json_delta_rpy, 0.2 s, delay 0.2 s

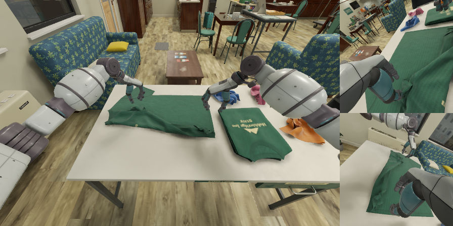R 725 -235 951, -15 -1 -99, 35 93 -6, 45, tips 22 25 154, 30 91 155, 6 91 154. L 858 210 902, -14 4 -99, -70 70 13, 36, tips 21 -30 153, 30 -86 155, 6 -86 154. Base. Head 0 45. Camera 201 0 1436, 71 0 -71, 0 -100 0

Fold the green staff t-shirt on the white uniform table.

{"left": {"position": {"x": 0.5, "y": 1.4, "z": -2.2}, "rotation": {"roll": 1.4, "pitch": 1.3, "yaw": 7.4}}}
